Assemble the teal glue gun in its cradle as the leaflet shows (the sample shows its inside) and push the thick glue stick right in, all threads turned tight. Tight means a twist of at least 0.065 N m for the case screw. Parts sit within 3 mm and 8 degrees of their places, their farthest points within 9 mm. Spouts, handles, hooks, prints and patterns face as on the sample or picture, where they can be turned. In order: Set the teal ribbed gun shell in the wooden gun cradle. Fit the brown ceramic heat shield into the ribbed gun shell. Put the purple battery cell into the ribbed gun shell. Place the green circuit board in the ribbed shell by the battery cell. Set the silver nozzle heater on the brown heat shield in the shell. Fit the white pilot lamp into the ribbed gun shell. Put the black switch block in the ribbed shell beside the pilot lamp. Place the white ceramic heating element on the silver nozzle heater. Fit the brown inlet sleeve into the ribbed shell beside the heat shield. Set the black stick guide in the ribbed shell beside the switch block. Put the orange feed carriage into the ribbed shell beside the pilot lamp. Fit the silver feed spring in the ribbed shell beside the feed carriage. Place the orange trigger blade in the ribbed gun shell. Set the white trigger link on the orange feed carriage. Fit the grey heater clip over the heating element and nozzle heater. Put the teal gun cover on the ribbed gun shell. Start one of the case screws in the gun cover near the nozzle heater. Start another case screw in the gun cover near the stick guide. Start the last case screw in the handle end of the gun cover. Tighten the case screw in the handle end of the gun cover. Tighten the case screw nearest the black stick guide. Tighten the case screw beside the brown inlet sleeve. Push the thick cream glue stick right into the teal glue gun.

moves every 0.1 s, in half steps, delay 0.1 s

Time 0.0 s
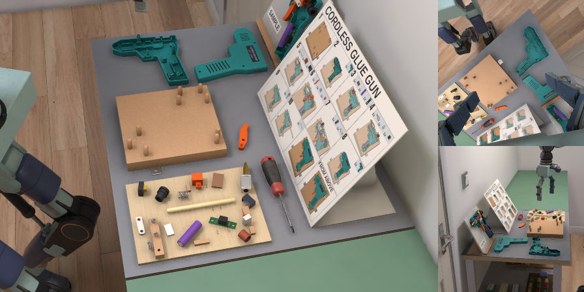C547 R468697542500600500519500598138e395615495

hold
B499499505
B497498517
B495495532
B492493547
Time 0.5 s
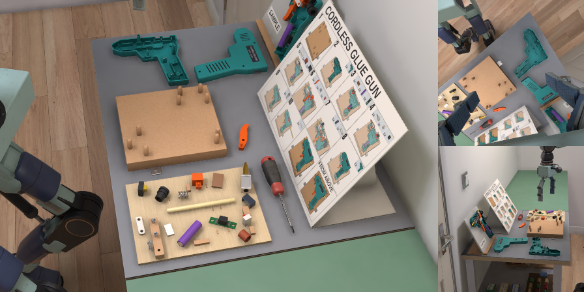C547 R464697547500600500514500599138e393615495

B490491558
B489490566
B489489569
B489489567
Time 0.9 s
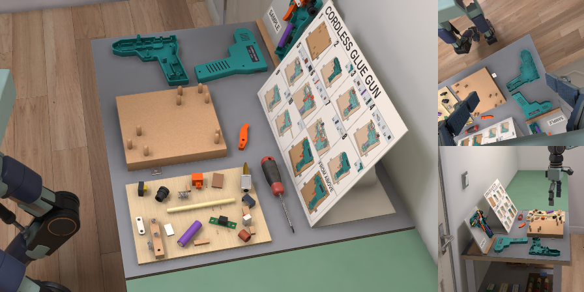C547 R446697561500600500495500600138e387615497

B490490562
B491492552
B494494539
B496497524
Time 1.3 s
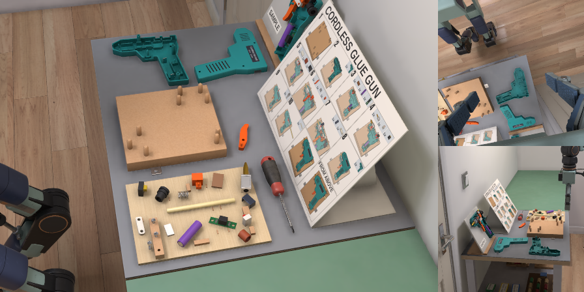C547 R429697569500600500479501598138e381615497

hold
hold
hold
hold
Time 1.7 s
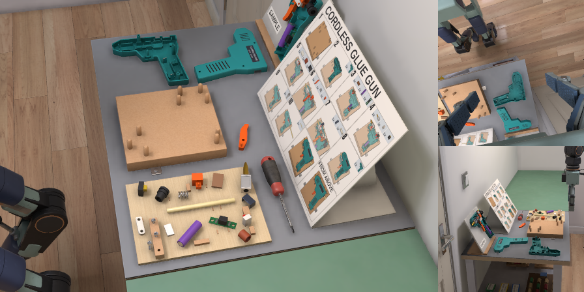C547 R428697570500600500478500597138e381615497

hold
R510514502500500500460
R522530503500502500460
R535550506500502500460
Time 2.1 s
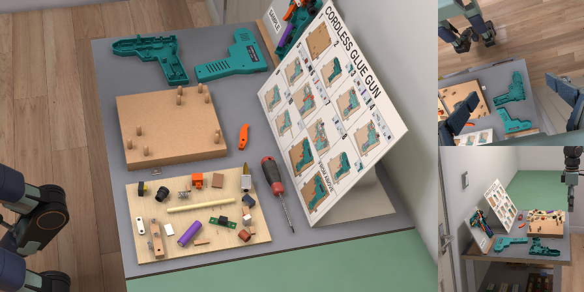C547 R430700570500600500478500598133e383616498

R545564509500502500460
R555576511500502500468
R561586511500504500500
R561592511
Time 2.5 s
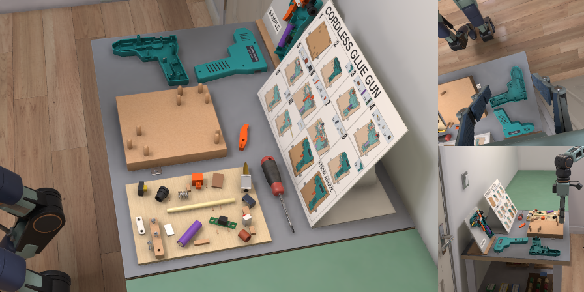C547 R441716572499600499480501598090e395620504

R559592510502502499500
R555592509502504499500
R553592509
R549584510500502498500
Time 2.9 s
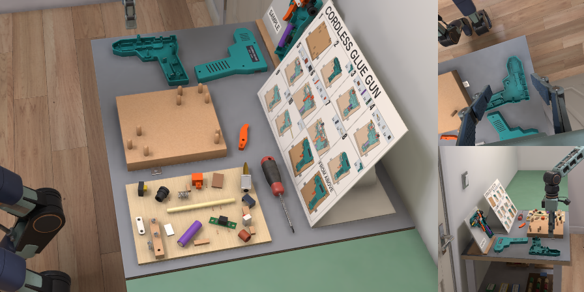C547 R454737574499600499482500598090e408628510

R539572507
R528554505
R518536504502502499500
R508518502
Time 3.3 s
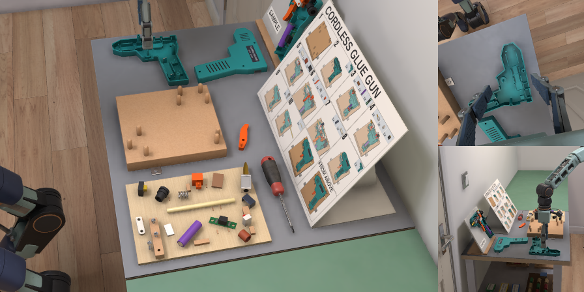C547 R460749576499600500483500599090e415635515

R502504500
hold
hold
R502514500
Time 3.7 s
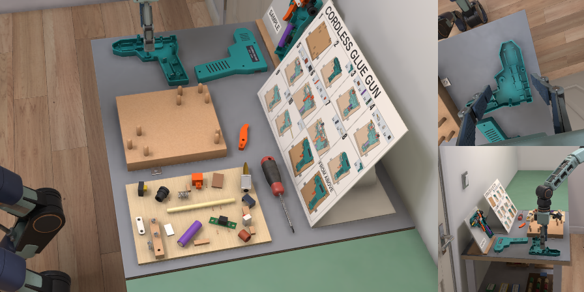C547 R460750576499600500484500599090e415635515

R504530501
R502536500498500500500
R501530502
R500524502
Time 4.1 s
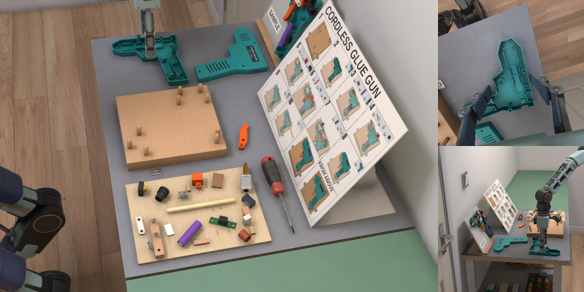C547 R461756576500600499483501599090e418638517

R500522500
R500514500
R500504500500498500484
hold
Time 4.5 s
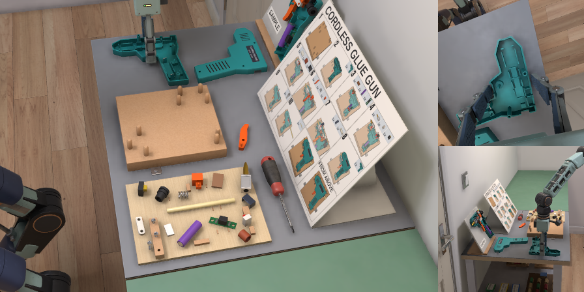C547 R461760576500600499483501599090e419639518

hold
hold
hold
hold
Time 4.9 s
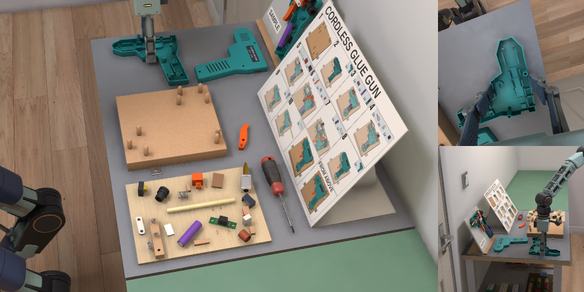C547 R461759576500600499483501598080e419639518

hold
R500500500500502500490
hold
hold
hold
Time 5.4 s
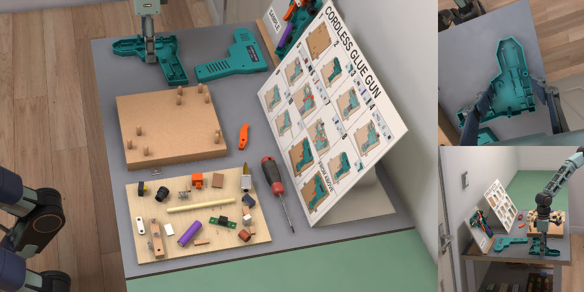C547 R461759576500600499484501599080e419639518

hold
R500488500
R500476500
R500464500
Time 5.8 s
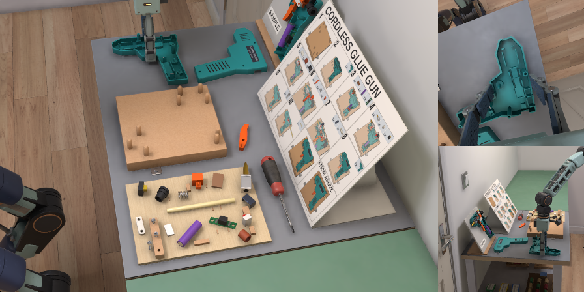C547 R461757576500600499484501599080e418638517

R500458498
R506448485500510500500
R515440464500522500500
R528448433500542500500e484470457
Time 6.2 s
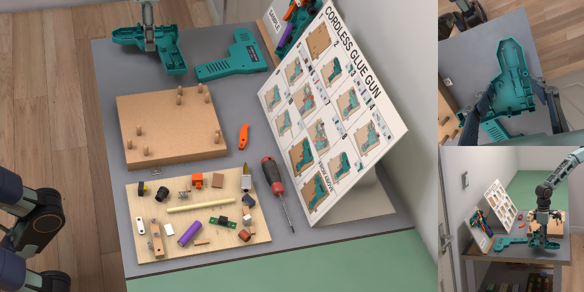C547 R463746572500600500492500600080e414633513

R541466405500560500500
R549478390500570500500
R548486384500574500500
R548494384498574501500
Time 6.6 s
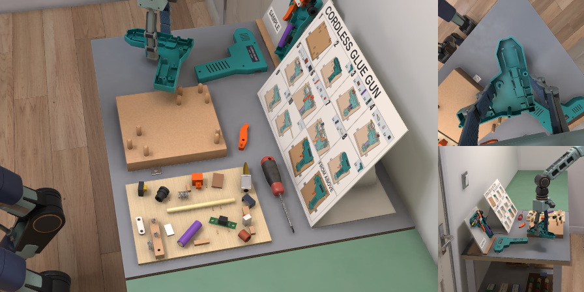C547 R472740549500600500541500591080e410628503

R550500386498572501500
R550506386498574500500
R548510386500574498500
R544512395500568500500
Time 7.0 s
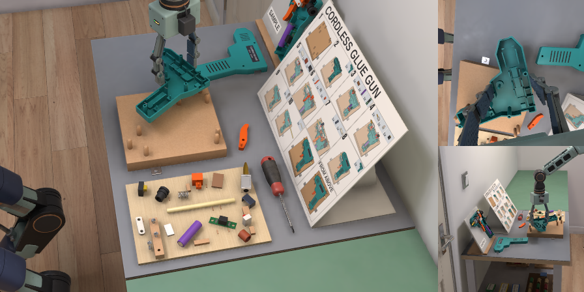C547 R483741524500600500584500555080e412627497

R541512405498560500500
R531516431498542500500
R519516457498528500500
R509512481
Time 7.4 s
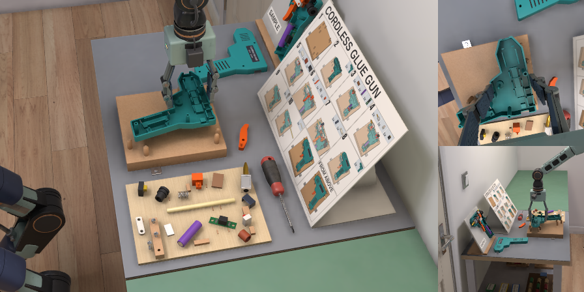C547 R489744509499600500597501523080e416629494

R503504495
hold
R500498500500500500500
R500502502
R498512501
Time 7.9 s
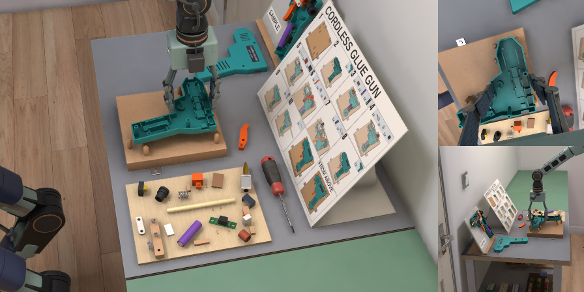C547 R490745508499600500598501521080e416629494

R496524501
R498524500
R500522500
R500520500
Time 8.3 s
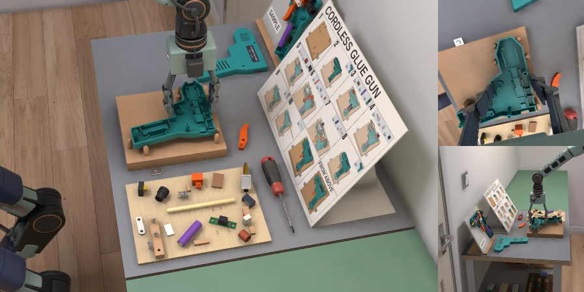C547 R489749508499600500598501522080e418631495

R500518500
R500510500
hold
hold
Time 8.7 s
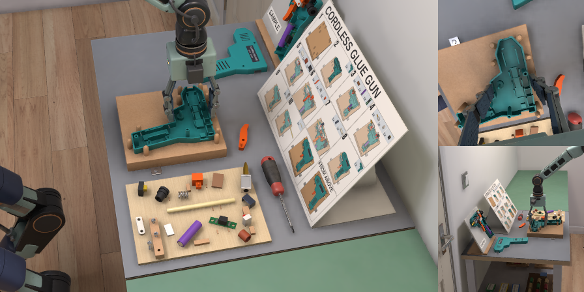C547 R489752508499600500598501521080e419632495

R500502500500500500510
R500500500500498500505
R500500500
hold
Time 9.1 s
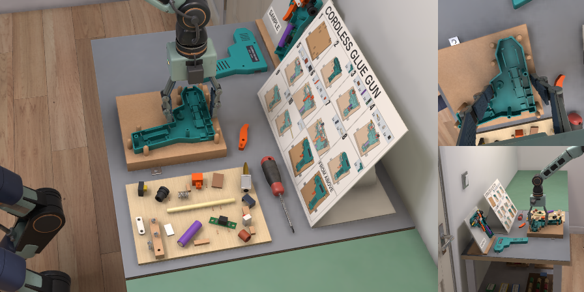C547 R489752508499600500597501522088e419632495

R500498500
R500490500
R500480500
R500472500
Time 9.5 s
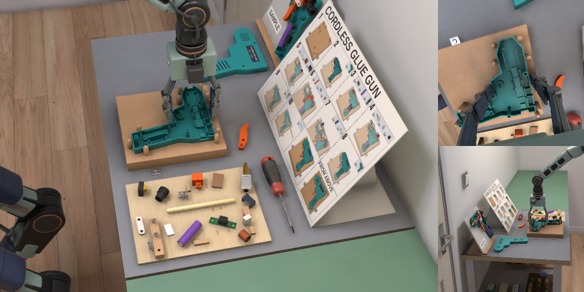C547 R489751508499600500597501522085e418631495

R500468500
R500464500
R499464496500498500500
R494466474500478500500
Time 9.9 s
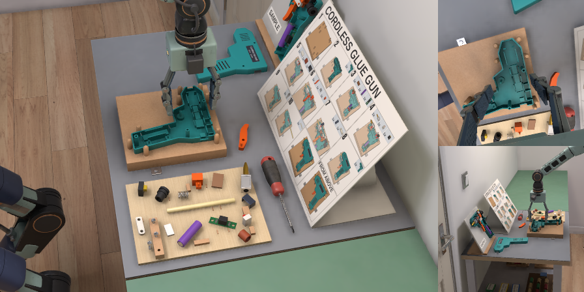C547 R489744508499600500597501522085e415628494

R488472446500456500540
R482468420500436500540
R478466404500424500540
R476466395500416500540e466480443
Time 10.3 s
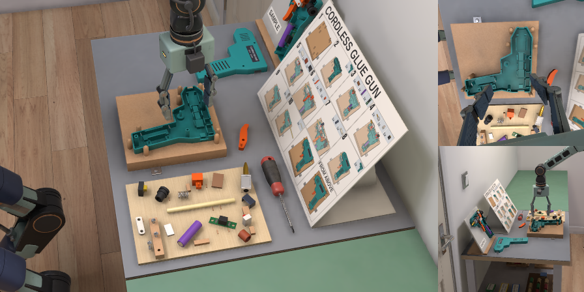C547 R486737495500600500583500556085e408624485

R476470394500412500540
R477476392500412502540
R476480394500412502540
R479486400500418500533
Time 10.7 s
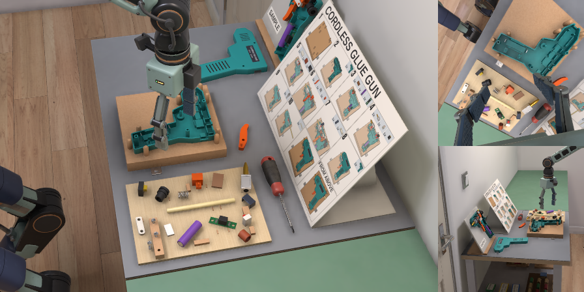C547 R481731471500600500531500595111e402621475

R482490413498428500500
R486494437498446500500
R489496458500464502500
R494498480500482502500
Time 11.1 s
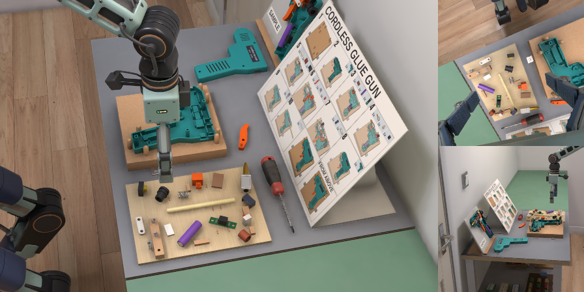C547 R477728454500600501483499599138e399620470

hold
R500500500498500500500
R500500500
R502502500500502498460
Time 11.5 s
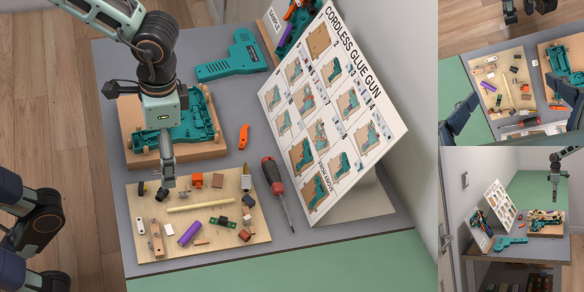C547 R477728453500600500478500598138e399620470

R513508507501506494460
R525516514501510488460
R543528525503514480460
R556540532502520474460
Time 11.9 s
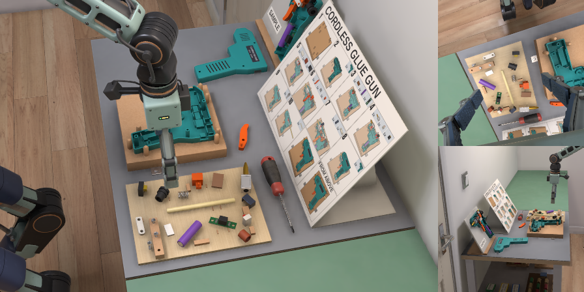C547 R481731455506600501484500599113e400621470

R565552538502526467460
R568560541503528462460
R561560535502524466467
R551552527500520473500
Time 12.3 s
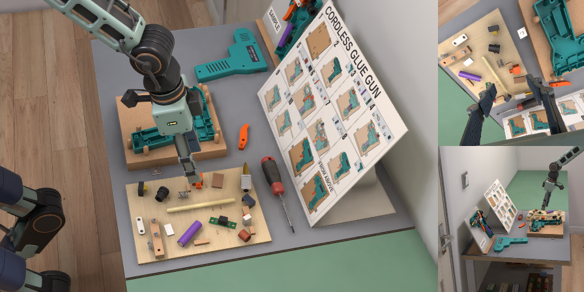C547 R495743463530595499503500600055e405623473

R536542521498512483500
R521530513498506491500
R509516506
hold
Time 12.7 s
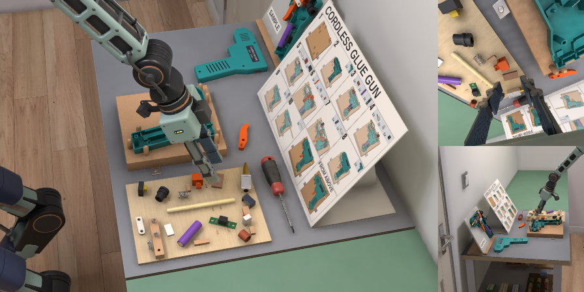C547 R502751467539592495511500599044e411626476

hold
R507512498500498498500
R513524497
R511528496
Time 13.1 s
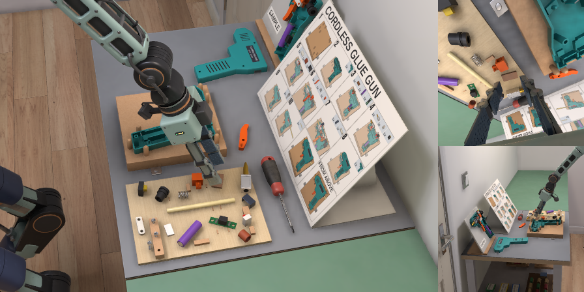C547 R502753467540591496510500599044e413627475

R508520500
R506510501
R502504500500500500489
hold
